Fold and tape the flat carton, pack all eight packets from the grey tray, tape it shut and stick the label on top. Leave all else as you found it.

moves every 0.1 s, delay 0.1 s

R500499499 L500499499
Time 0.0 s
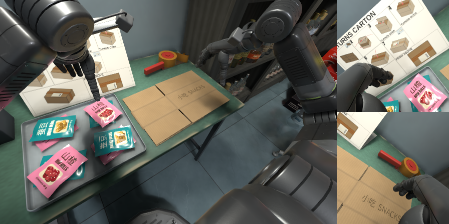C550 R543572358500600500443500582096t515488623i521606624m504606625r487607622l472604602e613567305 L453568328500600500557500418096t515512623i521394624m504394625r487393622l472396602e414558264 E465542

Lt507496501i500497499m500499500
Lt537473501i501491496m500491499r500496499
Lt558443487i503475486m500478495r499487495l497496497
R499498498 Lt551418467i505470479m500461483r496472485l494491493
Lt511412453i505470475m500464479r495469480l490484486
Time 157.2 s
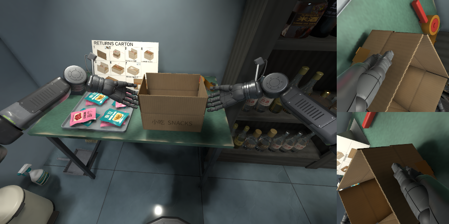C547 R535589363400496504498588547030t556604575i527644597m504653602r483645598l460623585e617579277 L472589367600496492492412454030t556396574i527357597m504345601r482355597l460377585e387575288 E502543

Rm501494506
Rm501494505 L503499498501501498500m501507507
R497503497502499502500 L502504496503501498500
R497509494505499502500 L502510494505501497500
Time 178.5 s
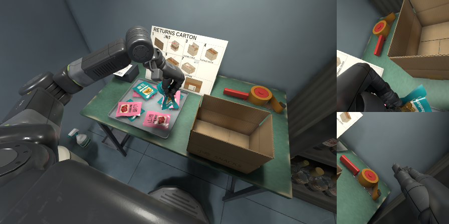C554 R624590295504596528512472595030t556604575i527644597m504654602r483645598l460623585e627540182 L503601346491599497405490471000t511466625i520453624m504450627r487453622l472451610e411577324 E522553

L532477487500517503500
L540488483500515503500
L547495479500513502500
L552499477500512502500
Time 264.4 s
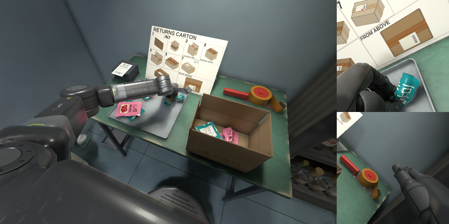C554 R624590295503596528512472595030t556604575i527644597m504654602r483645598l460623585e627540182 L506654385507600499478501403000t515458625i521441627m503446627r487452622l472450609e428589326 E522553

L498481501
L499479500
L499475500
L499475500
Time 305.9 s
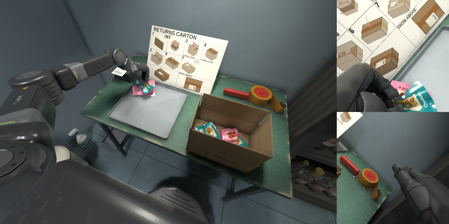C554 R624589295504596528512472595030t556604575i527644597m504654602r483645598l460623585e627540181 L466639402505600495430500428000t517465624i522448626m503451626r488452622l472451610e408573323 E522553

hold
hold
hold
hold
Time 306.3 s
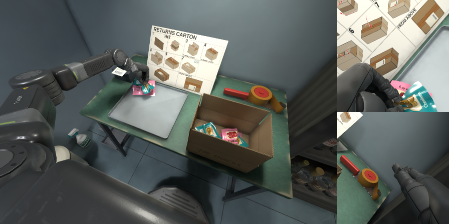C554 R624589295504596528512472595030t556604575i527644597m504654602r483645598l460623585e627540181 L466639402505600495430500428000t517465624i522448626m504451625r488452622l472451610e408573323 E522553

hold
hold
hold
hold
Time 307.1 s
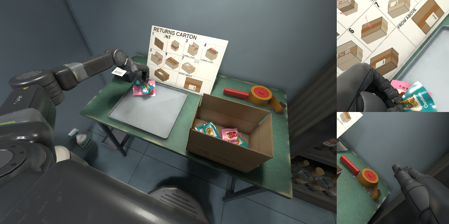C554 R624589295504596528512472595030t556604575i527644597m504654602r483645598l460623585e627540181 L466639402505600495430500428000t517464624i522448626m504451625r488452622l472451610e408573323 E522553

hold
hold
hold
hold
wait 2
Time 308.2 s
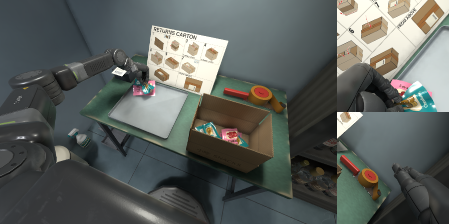C554 R624589295504596528512472595030t556604575i527644597m504654602r483645598l460623585e627540181 L466639402505600495430500428000t517464624i522448626m504451626r488452622l472451610e408573323 E522553

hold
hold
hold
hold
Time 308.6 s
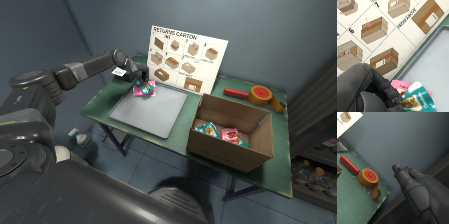C554 R624589295504596528512472595030t556604575i527644597m504654602r483645598l460623585e627540181 L466639402505600495430500428000t517464624i522448626m504451626r488452622l472451610e408573323 E522553

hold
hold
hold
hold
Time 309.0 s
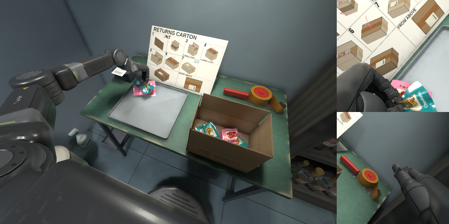C554 R624589295504596528512472595030t556604575i527644597m504654602r483645598l460623585e627540181 L466639402505600495430500428000t517464624i522448626m504451625r488453622l472451610e408573323 E522553

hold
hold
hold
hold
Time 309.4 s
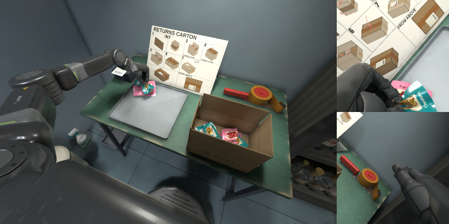C554 R624589295504596528512472595030t556604575i527644597m504654602r483645598l460623585e627540181 L466639402505600495430500428000t517464624i522448626m504451625r488453622l472451610e408573323 E522553

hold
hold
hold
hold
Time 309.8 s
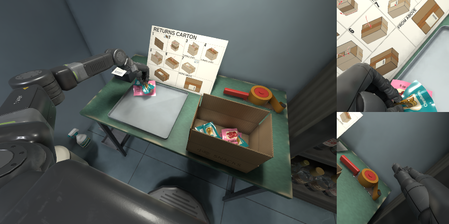C554 R624589295504596528512472595030t556604575i527644597m504654602r483645598l460623585e627540181 L466639402505600495430500428000t517464624i522448626m504451625r488453622l472451610e408573323 E522553

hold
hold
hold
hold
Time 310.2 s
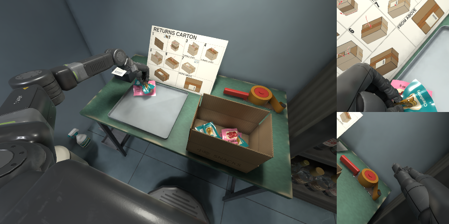C554 R624589295504596528512472595030t556604575i527644597m504654602r483645598l460623585e627540181 L466639402505600495430500428000t517464624i522448626m504451625r488453622l472451610e408573323 E522553

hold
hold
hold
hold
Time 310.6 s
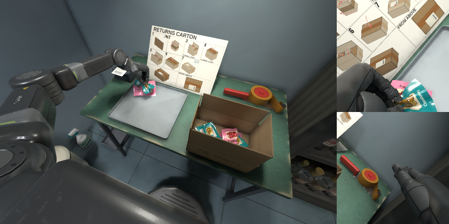C554 R624589295504596528512472595030t556604575i527644597m504654602r483645598l460623585e627540181 L466639402505600495430500428000t517464624i522448626m504451625r488453622l472451610e408573323 E522553

L511497489500506502500
L522495478500513503500
L529494473500516504500
L527494473500516504500
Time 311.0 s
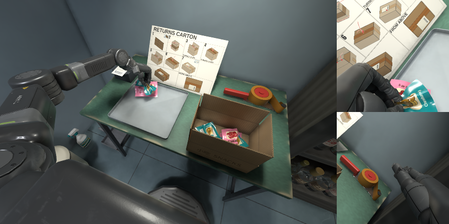C554 R624589295504596528512472595030t556604575i527644597m504654602r483645598l460623585e627540181 L470638398503600495424499435000t517463624i522447626m504451625r488453622l472451610e408573323 E522553

L527493473500516504500
L526490473500517504500
L525486474500517504500e505493505
L524484474500517504500e506491506
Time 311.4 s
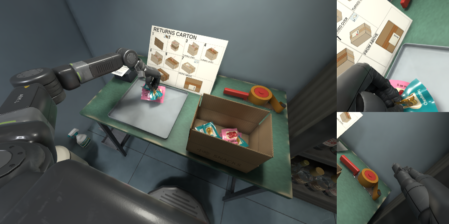C554 R624589295504596528512472595030t556604575i527644597m504654602r483645598l460623585e627540181 L480636387495600495412494453000t517463624i522448626m504451625r488453622l472451610e409572324 E522553

L523483474500517504500
L521483476500516504500
L513488485500510502500
L505495494
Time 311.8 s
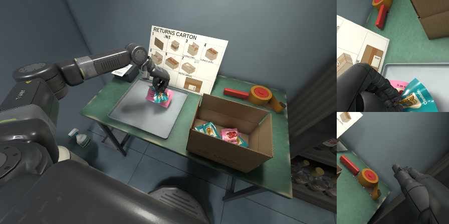C554 R624590295504596528512472595030t556604575i527644597m504654602r483645598l460623585e627540181 L491629376488599498403488478000t517463624i522448626m504451625r488453622l472451610e412569327 E522553

hold
hold
hold
hold
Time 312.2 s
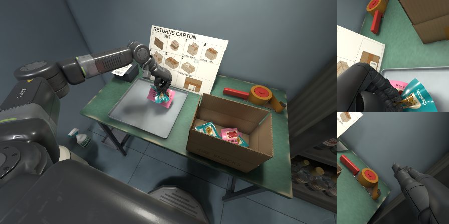C554 R624590295503596528512472595030t556604575i527644597m504654602r483645598l460623585e627540181 L491628376488599498403488479000t516463624i522448626m504451626r488453622l472451610e412569327 E522553

hold
hold
hold
hold
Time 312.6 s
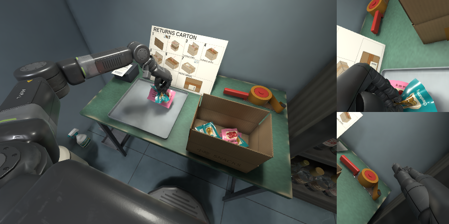C554 R624590295503596528512472595030t556604575i527644597m504654602r483645598l460623585e627540181 L491628376488599498403488479000t516463624i522448626m503451626r488453622l472451610e412569327 E522553

hold
hold
hold
hold
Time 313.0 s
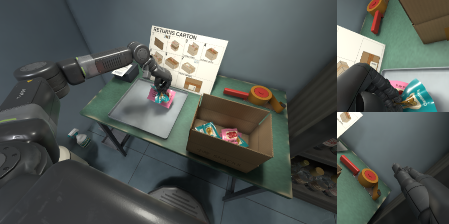C554 R624590295504596528512472595030t556604575i527644597m504654602r483645598l460623585e627540181 L491629376488599498403488479000t516463624i522448626m503450626r488453622l472451610e412569327 E522553

hold
hold
hold
L507482492500505501500
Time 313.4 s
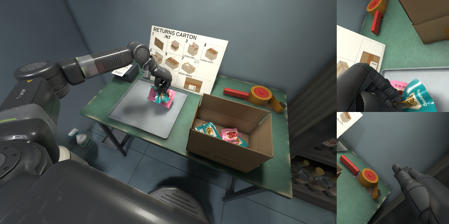C554 R624590295504596528512472595030t556604575i527644597m504654602r483645598l460623585e627540181 L491628376488599498403488479000t516462624i522448626m503450626r488453622l472451610e412569327 E522553

L515465485500509502500
L521454481500512502500
L520455481500512502500
L520456481500512502500e513482509
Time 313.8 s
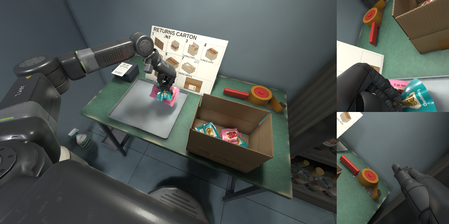C554 R624590295504596528512472595030t556604575i527644597m504654602r483645598l460623585e627540181 L497615370486599500401486491000t516462624i522448626m503450626r488453622l472451610e415564330 E522553

L519455481500512502500e514480509
L519456481500512502500
L519457481499511502500
L521461480499511502500
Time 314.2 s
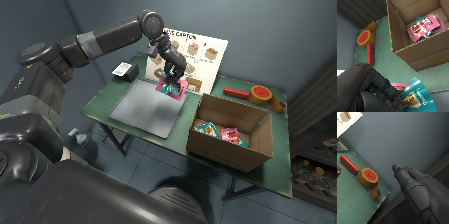C554 R624590295504596528512472595030t556604575i527644597m504654602r483645598l460623585e627540181 L504600364484599503402484505000t516462624i522448626m503450626r488453622l472451610e420559333 E522553

L523467478500510502500
L528477475500508501500
L532487473500507501500
L536496470499506501500e529494506
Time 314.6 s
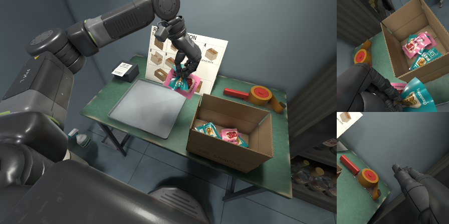C554 R624590295503596528512472595030t556604575i527644597m504654602r483645598l460623585e627540182 L514587355482598505404481519000t516462623i522448626m503450626r488453622l472451609e429553336 E522553

L537499469500505501500
L538501468500504500500
L538502468500504500500
L538502468500505500500
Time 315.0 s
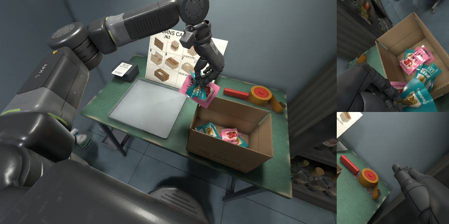C554 R624590295503596528512472595030t556604575i527644597m504654602r483645598l460623585e627540182 L531586341481598506406480527000t516462623i522448626m503450626r488453622l472451609e446552339 E522553

L537501468500505500500
L536503470500504500500e537497498
L532507472500504500500e535499496
L524514479500503500500e526505496
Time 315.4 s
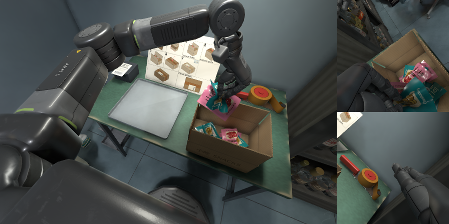C554 R624590295503596528512472595030t556604575i527644597m504654602r483645598l460623585e627540182 L545587330480598507408479532000t516462623i522448626m503450626r488453622l472451609e458551338 E522553

L515522486500502500500e516510497
L506532493e508517498
L501535498e500518499
L499537499
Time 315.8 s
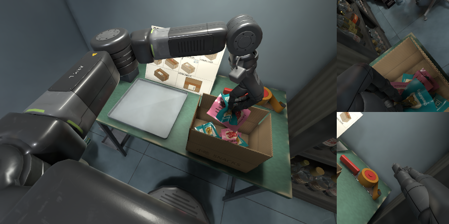C554 R623590295503596528513472595030t556604575i527644597m504654602r483645598l460623585e627540182 L553596324480598508409478535000t516462623i522448626m503450626r488453622l472451610e465555337 E522553

L499538500
L499537499
L499537500
L499538500
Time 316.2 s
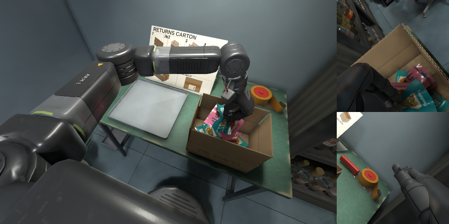C554 R624589295503596528512472595030t556604575i527644597m504654602r483645598l460623585e627540182 L553614323480598508409478535000t516462623i522448626m503450626r488453622l472451610e464565336 E522553

L498538500
L498538499
L499537499e501517495
L499538500e502516494
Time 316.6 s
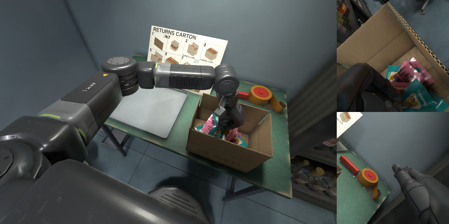C554 R624589295503596528512472595030t556604575i527644597m504654602r483645598l460623585e627540182 L553630323480598507409479535000t516462623i522448626m503450626r488453622l472451610e464574334 E522553

L499535500
L499523500t500499500i499499500m500494500r499490502l497491502
Lt499518502i499482502m500476502r498475502l497475503
L499499500t499531501i499466500m501464501r498466500l501465500
